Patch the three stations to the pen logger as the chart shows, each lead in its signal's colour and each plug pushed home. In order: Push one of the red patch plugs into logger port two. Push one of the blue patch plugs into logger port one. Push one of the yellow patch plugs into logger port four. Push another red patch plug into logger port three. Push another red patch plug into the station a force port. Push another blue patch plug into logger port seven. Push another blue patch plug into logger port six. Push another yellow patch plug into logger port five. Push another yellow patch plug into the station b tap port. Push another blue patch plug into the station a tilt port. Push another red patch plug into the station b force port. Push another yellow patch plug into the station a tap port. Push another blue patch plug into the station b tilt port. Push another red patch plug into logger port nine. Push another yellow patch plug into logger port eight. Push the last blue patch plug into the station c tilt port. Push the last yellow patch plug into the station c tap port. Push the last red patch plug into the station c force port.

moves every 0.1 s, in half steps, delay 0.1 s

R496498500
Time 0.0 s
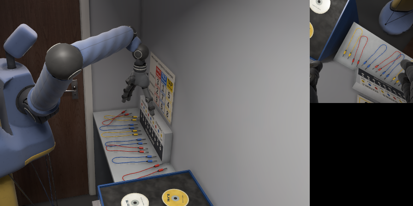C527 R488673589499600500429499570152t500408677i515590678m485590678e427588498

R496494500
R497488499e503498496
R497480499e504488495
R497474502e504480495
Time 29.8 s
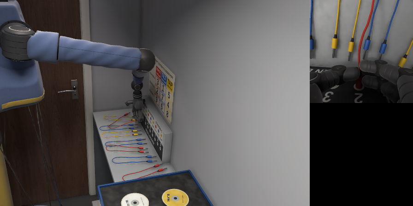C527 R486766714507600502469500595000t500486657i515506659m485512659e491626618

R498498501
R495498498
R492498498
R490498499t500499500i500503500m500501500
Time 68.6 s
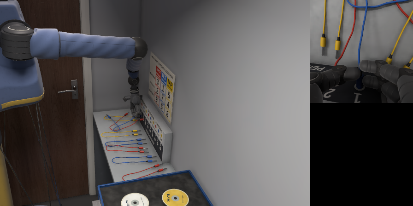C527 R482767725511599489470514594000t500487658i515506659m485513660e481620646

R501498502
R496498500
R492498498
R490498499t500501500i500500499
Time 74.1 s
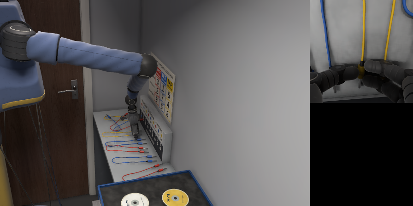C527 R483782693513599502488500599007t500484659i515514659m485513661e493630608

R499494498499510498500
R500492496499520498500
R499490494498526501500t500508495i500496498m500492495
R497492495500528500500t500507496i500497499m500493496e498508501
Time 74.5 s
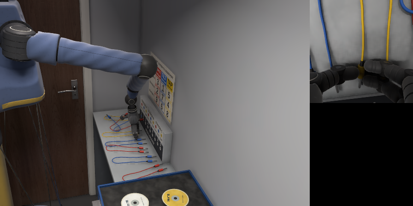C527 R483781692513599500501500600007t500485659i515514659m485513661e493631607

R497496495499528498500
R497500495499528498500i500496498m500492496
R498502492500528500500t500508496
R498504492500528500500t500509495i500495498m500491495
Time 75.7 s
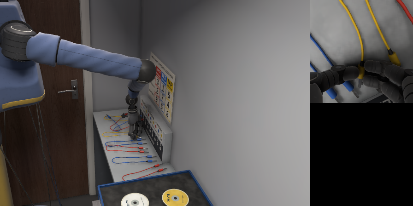C527 R483782689512599494539500592007t500485659i515514660m485513661e492636606

Rt500498500i500502500m500502500
Rt500497500i500503500m500503500
Rt500496500i500505500m500505500
Rt500494500i500506500m500507500
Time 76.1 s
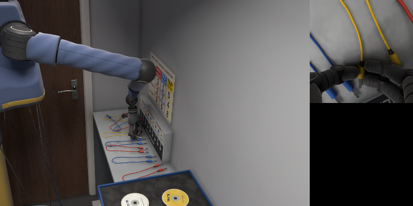C527 R483782689513599494539500592011t500482659i515516660m485515661e492636606

Rt500496499i500504500m500505499
hold
hold
hold
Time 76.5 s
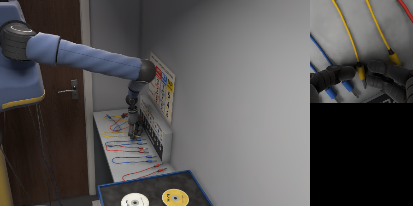C527 R483782689513599494539500592020t500478658i515520660m485521660e492636606

R498496501500502500500
R498494501502504503500
R498494501504506507500
R499496498506510510500
R501504497503510510500
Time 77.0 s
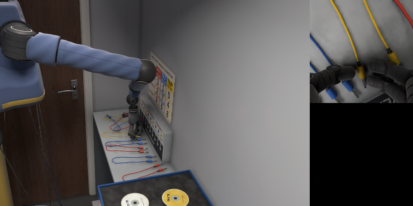C527 R483782689509600496542500591020t500478658i515521660m485521660e493636602

R500516500
R497516502
Ri500500501
R496506500t500505501i500497502m500495500
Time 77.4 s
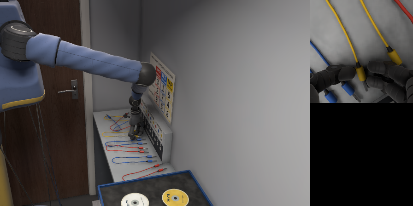C527 R483784689505600497545501589020t500478658i515520658m485521660e492638602

hold
R496502497
R496496497t500498501i500497502m500501500
R497494499i500497501m500501500
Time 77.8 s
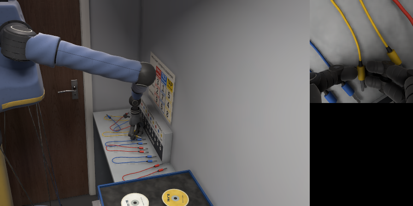C527 R483784689505600497545501589012t500483658i515517659m485517660e492638601

Ri500496501
Ri500496501
Ri500496500
Ri500495500
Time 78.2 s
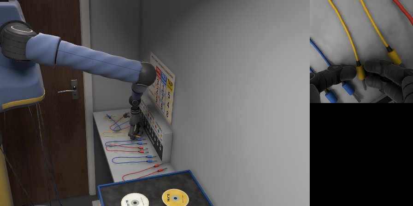C527 R483783689505600496545501589013t500480659i515512660m485518660e492638601

Ri500495500
Rt500504498i500499499m500497499
Rt500508497i500498498m500495498
Rt500510495i500496496m500493497
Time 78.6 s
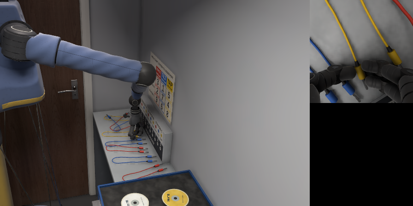C527 R483783689505600496545501589010t500481658i515509660m485517660e492638602

hold
Rt500507497i500493497m500494498
Rt500504498i500495498m500496498
Rt500502499i500498499m500498499
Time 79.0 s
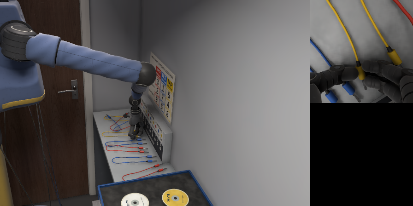C527 R483783689505600496545501589007t500483658i515510660m485516660e492638602

Rt500500499i500500499m500501500
Rt500499500i500502500m500502500
Rt500497500i500503500m500503500
Rt500496500i500504500m500504500
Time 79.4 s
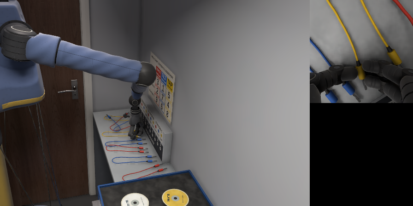C527 R483783689505600496545501589011t500481658i515512660m485517660e492638602

Rt500493500i500510500m500506500
Rt500496500m500504500
Ri500507500
hold
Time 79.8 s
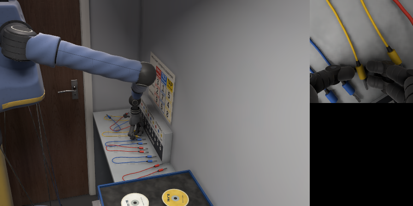C527 R483783689505600496545501589023t500476658i515520660m485522660e492638602

Rt500500501
R497496499500494500500
R497496499500484500500e503488501
R498494501500470500500
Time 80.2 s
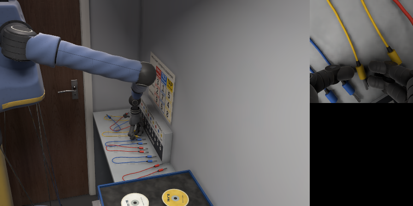C527 R483783689505600497542501591024t500476659i515522660m485523660e492636602

R497494502500458500500
R496502500500464500500
R497510499500482500500
R498510501
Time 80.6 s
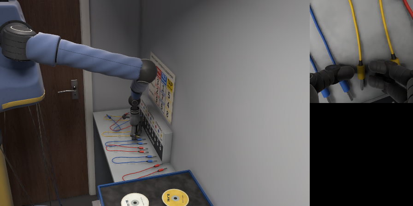C527 R483784689506600498518501598024t500476659i515522659m485523660e493634602

Rt500501500
R497506499t500505501i500497502m500495501
hold
R496502497m500495500
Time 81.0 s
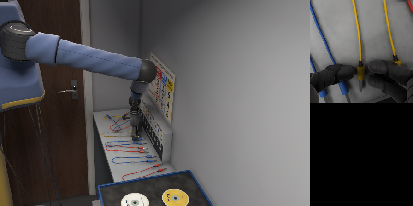C527 R483784689506600499517500599019t500479658i515520658m485520660e493635602

R496496497t500503501i500497502m500495500
R497496499t500503500i500497501m500495500
R497496499t500503500i500496501m500495500
Rt500499500i500495501m500500499
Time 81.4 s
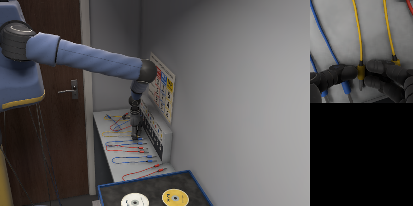C527 R483783689506600498517501599010t500483659i515516660m485515661e493634602

Ri500495500m500501499
Rt500502498i500499499m500497499
Rt500506497i500498498m500494499
Rt500509495i500496497m500492497
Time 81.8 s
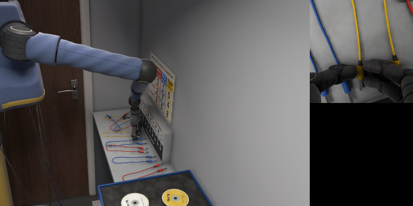C527 R483783689506600498517501599009t500483658i515514660m485513660e493634602

Rt500509496i500495497m500493497
Ri500494497m500493497
Rt500508496
hold
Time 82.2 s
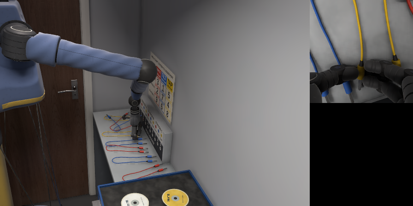C527 R483783689506600498517501598007t500484658i515514660m485513660e493634602

R498496501t500508496m500492496
R495480503e503486501
R490456503501500502500e507472496
R487434505500500504500e510462485
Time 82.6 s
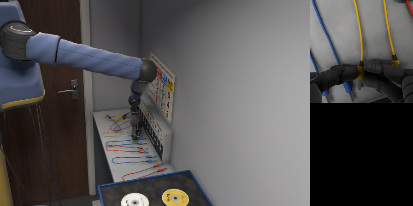C527 R483781689506600499517500598006t500484658i515514660m485513660e494631602

R482424505e509460488
R479412507499496503500e510450490
R471402509500492504500e510444492
R466394512500488504500e508438498
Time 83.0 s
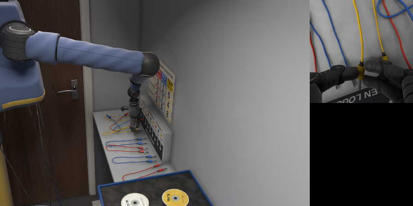C527 R479763690503600500515500599006t500484658i515514660m485513660e496620599

R463390511499484503500e506434499
R461386512499484503500e504436503
R460386515497484504500e502432503
R464386513498482505500e500430504
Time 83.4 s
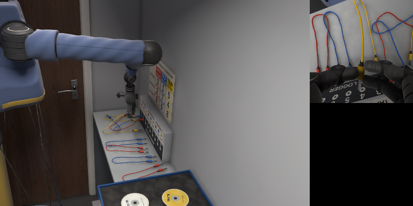C527 R471739692502600500504500600006t500484658i515514660m485513660e497604598

R468382513498482505500e498426501
R477382513497482506500
R486382512498482508500
R497380511497480511500e495432487
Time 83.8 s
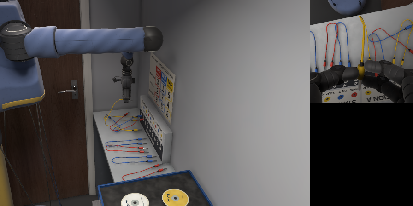C527 R466714694499600500490500599006t500484658i515514660m485513660e497588597

R509380511496480514500e491426489
R514380513496482514500
R515384510497484511500
R512390509496486509500
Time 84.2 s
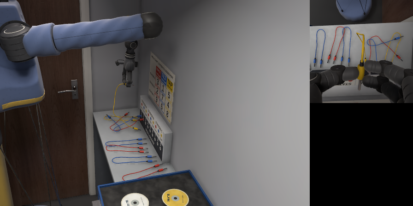C527 R468685696490599497475500597006t500484658i515514660m485512660e495573595

R508398507498490508500e486440499
R501406506e478420501
R497414504e470404503
R497430502e468412504
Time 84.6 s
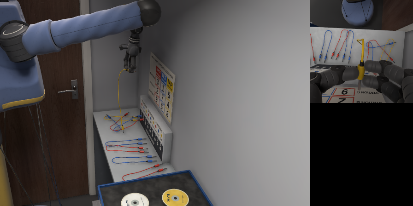C527 R470665697487599496470500595006t500484658i515514660m485512660e490555594

R497444504e470424503
R498468501e480456502
R498486501
hold
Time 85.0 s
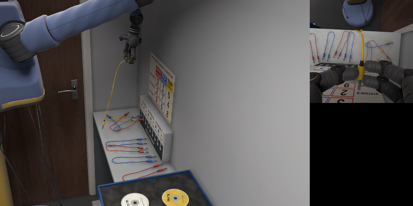C527 R470658697487599496470500595006t500484658i515514660m485512660e485544594

R498498501
hold
hold
hold
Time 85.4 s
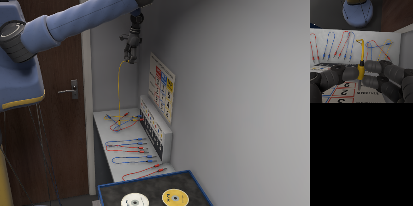C527 R470658697487599496470500595006t500484658i515514660m485512660e485544594

hold
hold
hold
hold
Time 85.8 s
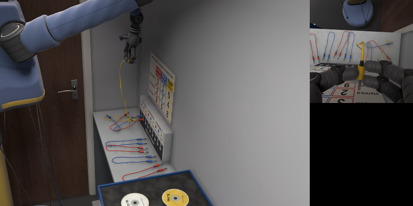C527 R470658697487599496470500595006t500484658i515514660m485512660e485544594

hold
hold
hold
hold
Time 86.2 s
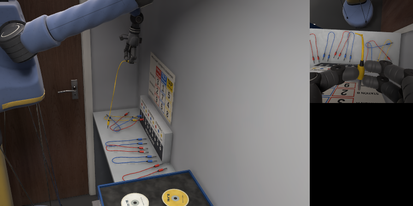C527 R470658697487599496470500595006t500484658i515514660m485512660e485544594

hold
hold
hold
hold
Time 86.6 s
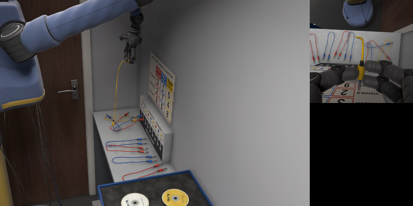C527 R470658697487599496470500595006t500484658i515514660m485512660e485544594

hold
hold
hold
hold
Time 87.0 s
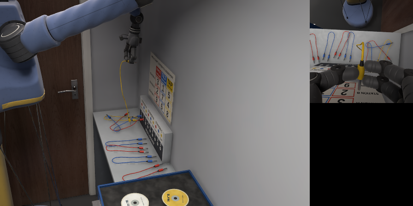C527 R470658697487599496470500595006t500484658i515514660m485512660e485544594

hold
hold
hold
hold
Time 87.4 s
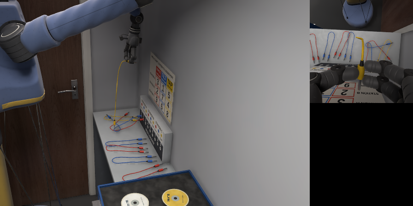C527 R470658697487599496470500595006t500484658i515514660m485512660e485544594

hold
hold
hold
hold
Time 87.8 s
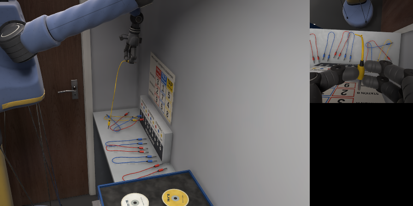C527 R470658697487599496470500595006t500484658i515514660m485512660e485544594

hold
hold
hold
hold
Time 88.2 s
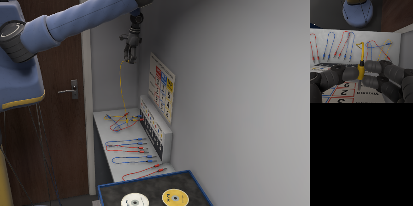C527 R470658697487599496470500595006t500484658i515514660m485512660e485544594

hold
hold
hold
hold
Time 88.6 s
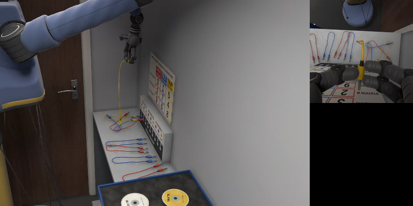C527 R470658697487599496470500595006t500484658i515514660m485512660e485544594

hold
hold
hold
hold
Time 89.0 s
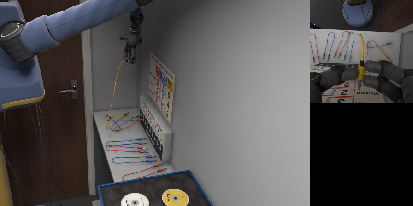C527 R470658697487599496470500595006t500484658i515514660m485512660e485544594

hold
hold
hold
hold
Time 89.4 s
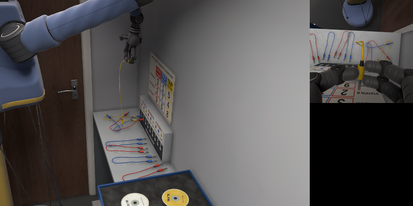C527 R470658697487599496470500595006t500484658i515514660m485512660e485544594

hold
hold
hold
hold
